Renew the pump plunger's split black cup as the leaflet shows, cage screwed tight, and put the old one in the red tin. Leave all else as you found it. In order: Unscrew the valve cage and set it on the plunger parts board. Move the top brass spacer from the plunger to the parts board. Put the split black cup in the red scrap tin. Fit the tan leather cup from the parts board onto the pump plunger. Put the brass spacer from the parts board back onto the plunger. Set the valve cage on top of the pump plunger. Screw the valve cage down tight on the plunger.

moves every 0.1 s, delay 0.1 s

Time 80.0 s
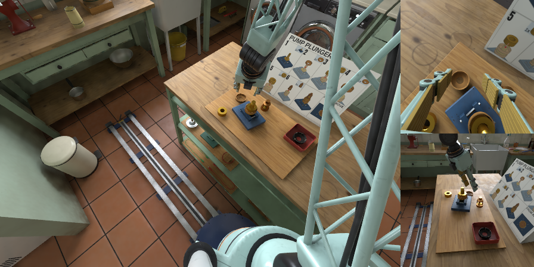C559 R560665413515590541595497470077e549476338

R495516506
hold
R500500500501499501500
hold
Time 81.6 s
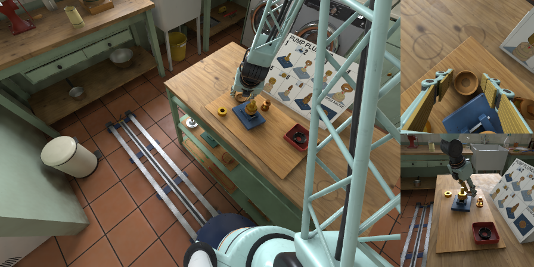C559 R558678415509590543598500480066e551488350

hold
hold
hold
hold
R500487499500504500500
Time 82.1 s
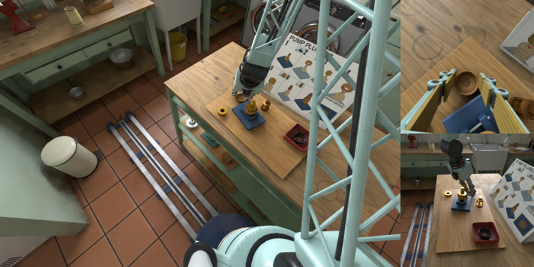C559 R558678415509590543598500480057e551488350

R501473498500507500500
R501465494500509500500
R502467493500510499500
R502468490499510499500
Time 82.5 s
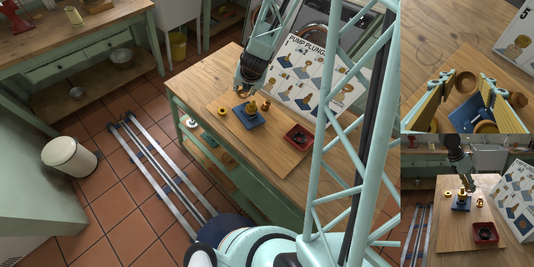C559 R558667414513590542595501470057e550480343

R502467485499511499500
R504467482499511499500
R505467477500512499500
R507467468499514499500
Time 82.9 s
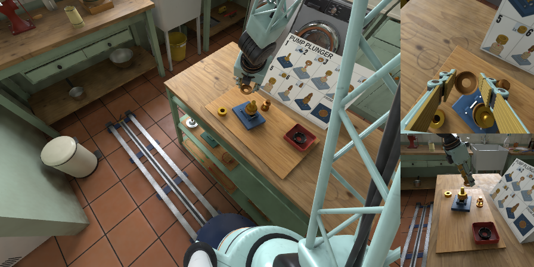C559 R559655409518590540591500458057e547469331

R508471460499515499500
R509481455498515499500
R510495459498514499500
R507510471498511499500
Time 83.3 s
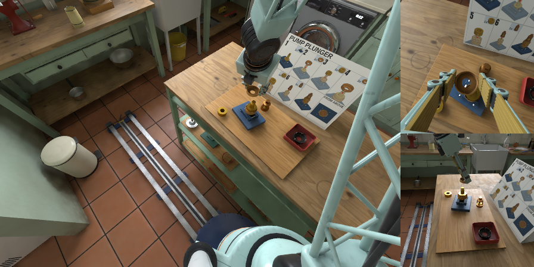C559 R563642392527589536579501439057e546459316

R504517484498507499500
R502513494499504499500
hold
hold
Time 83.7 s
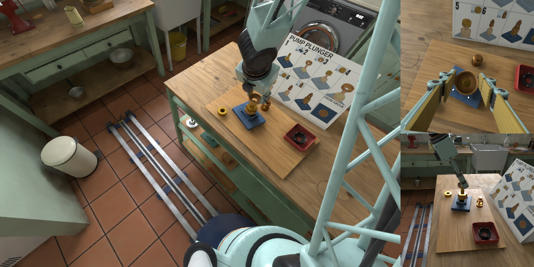C559 R565646386531590532573500432057e544460318

hold
R500503500
R500507500
R500512500
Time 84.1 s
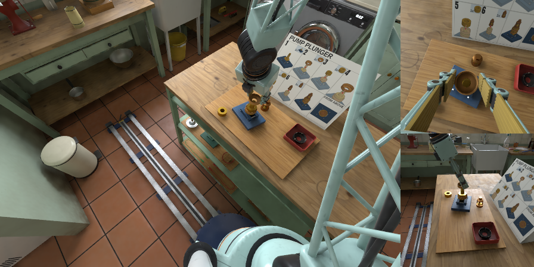C559 R565647386531590532573500432057e544460318

R500514500
R500515500
R500516499
R500516499
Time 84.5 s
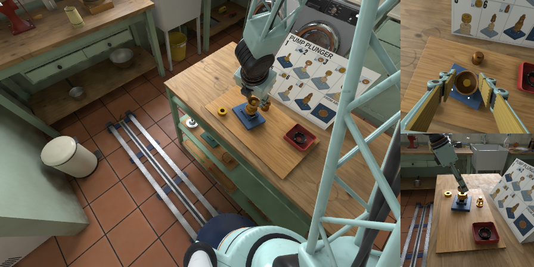C559 R565653386531590532573500432057e543464323

R500515500
R500509500
hold
hold
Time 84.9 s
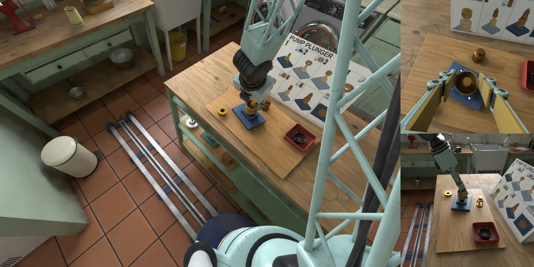C559 R565658386531589532573500432057e542468328

R500501501499500501517
hold
R500501501500500500500
hold
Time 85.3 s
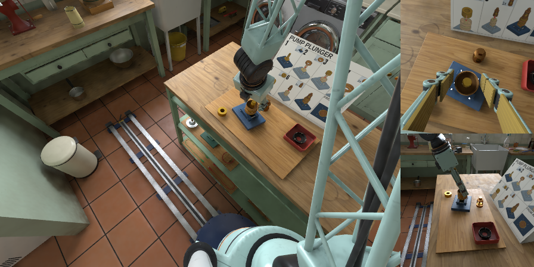C559 R564658386530590532573500432074e543468328

hold
hold
R500490500
R498480500
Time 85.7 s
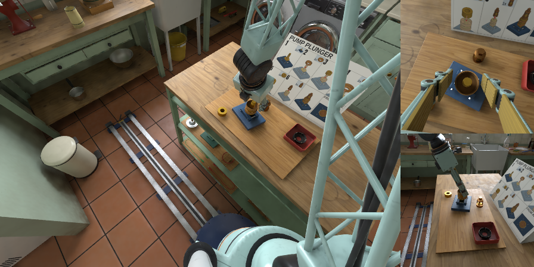C559 R564658386530590532573500432074e543468329

R486471501
R472472504501500499500
R458483506501500498500
R451498507501500498494
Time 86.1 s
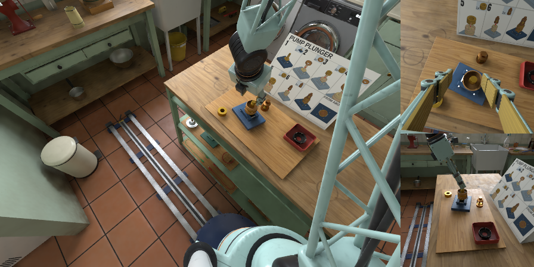C559 R557647387531589533573500432074e540461319

R451514508501500498500
R454524507502500498500
R461534506502500499500
R470540504502500500500
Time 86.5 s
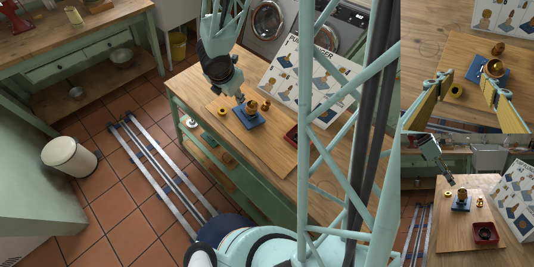C559 R537653389535587534573498431068e523466322

R482539503
R491532502502499501500
R497518501
R499506500
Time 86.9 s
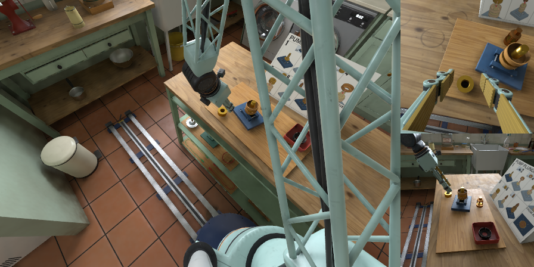C559 R530668390536586536572499431068e511479333

R500499500500499501500
hold
hold
R500507500
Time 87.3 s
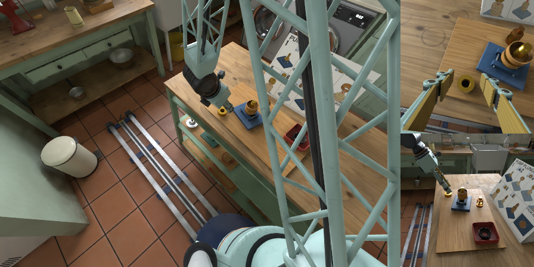C559 R530668390535586536573500431068e511480334

R500514500
R500518500
R500515500
R500509500
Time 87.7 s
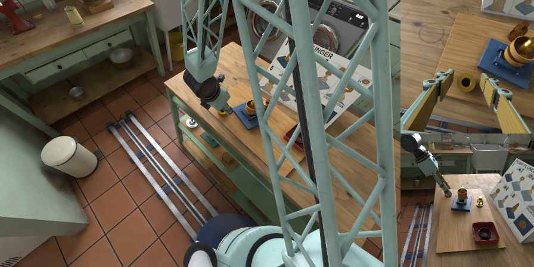C559 R530674390535587536573500431068e510484338

hold
hold
R500499500500500500467
R500500500
hold
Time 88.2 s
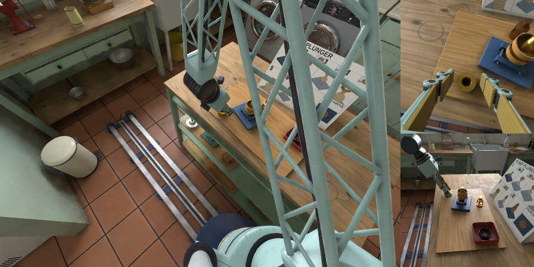C559 R530675390535587536573500431068e509486339

hold
hold
hold
hold
hold
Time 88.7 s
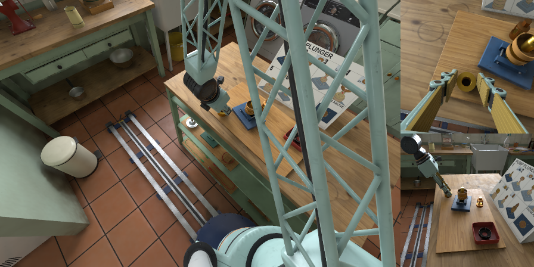C559 R530675390535587536573500431047e509486339

hold
hold
R503487500
R506472499
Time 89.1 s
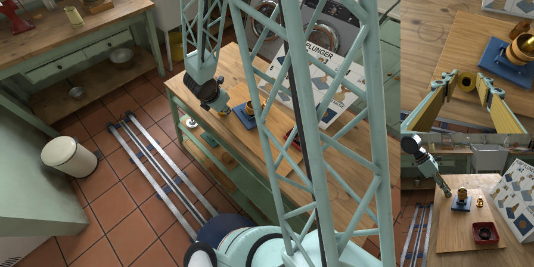C559 R530675390535587536573500431047e509486339

R513458497
R520453497
R528453495
R533454494
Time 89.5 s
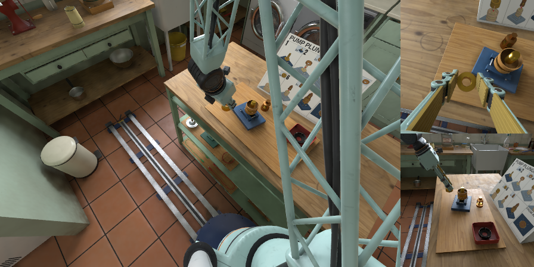C559 R535660390534587537573500432047e517473329

R537458494
R540463494
R544473493
R543484493
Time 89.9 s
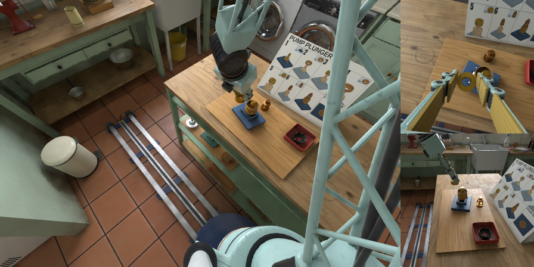C559 R550643387533587536573500432047e533459315

R531502495
R516515497
R505514500
R501505500
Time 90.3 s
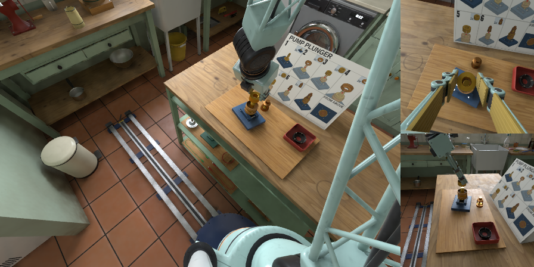C559 R563642385533587536573501432047e541458314

hold
hold
hold
hold
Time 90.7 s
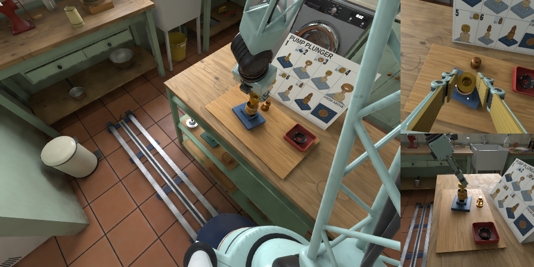C559 R564643385535587536573500431047e541459315

R500503500
R500507499
R500510500
R499512500
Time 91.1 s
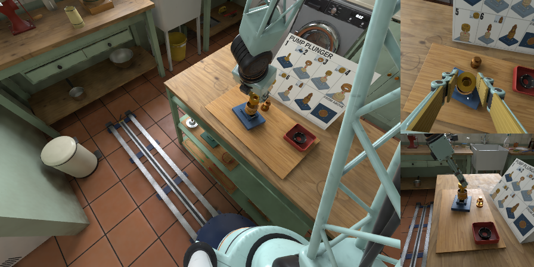C559 R564645385535587536573500431047e540460317

R500513500
R500515499
R500514499
R500512500
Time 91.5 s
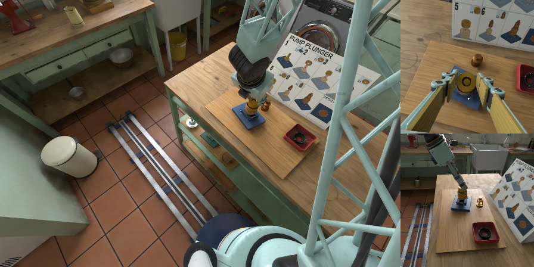C559 R564651385535587536573499431047e539464323

R500507499
hold
hold
hold
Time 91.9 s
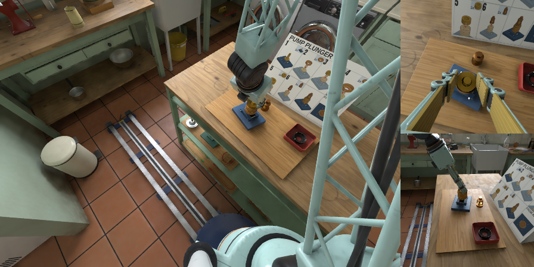C559 R564654385535586537573500431046e539466326

R500501501500500500517
hold
hold
R500500500
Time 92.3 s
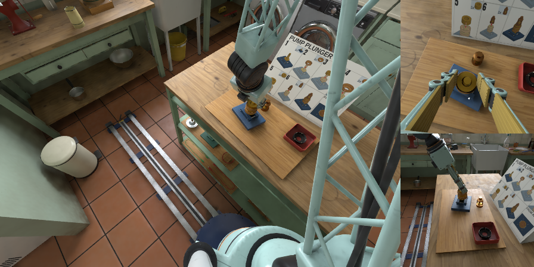C559 R564654385535586536573500431059e539466326

hold
hold
R500490500
R501482500
R506483502497499502500
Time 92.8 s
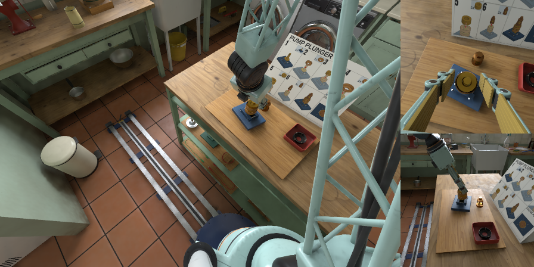C559 R564653385535586536573500431064e539465324

R511493506495499504500
R514497508494499506500
R513497506494499506500
R513496507494499505500
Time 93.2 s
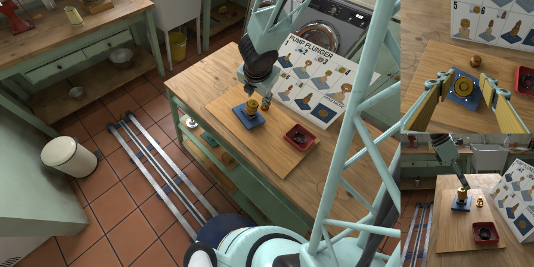C559 R567648387530590532574499432064e546461320

R513500508495499505500
R512502508495499504500
R513505506495499504500
R511504507496499504500
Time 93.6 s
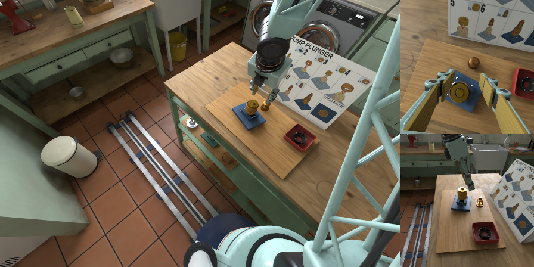C559 R573648390523594524574499433064e553461320

R513504506496499504500
R512505506495499504503
R512507507495499505500
R513508507495499505500
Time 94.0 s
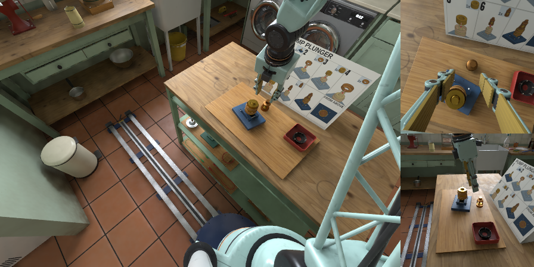C559 R578650392518597518575498434064e560463323

R514509508495499505500
R513509507494499505500
R513511507494499506500
R514516507493498507500
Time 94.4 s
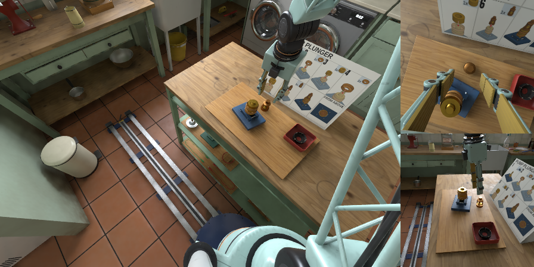C559 R583654395510599510576498435067e567468328

R514521508492498508500
R509515506495499506500
hold
hold
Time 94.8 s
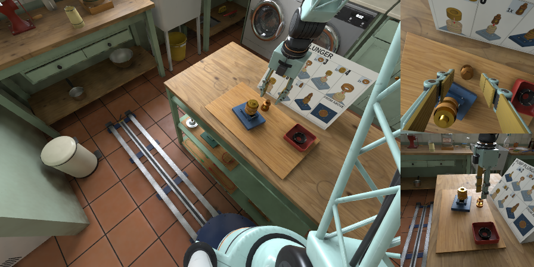C559 R588661398500600499578499437067e576476336

hold
R500511499
R499521499
R500530500
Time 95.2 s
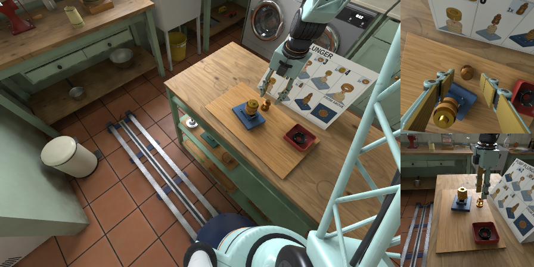C559 R588661398500600500578500437067e576477337

R500530500
R500528500
R500524500500500500500
R500513500
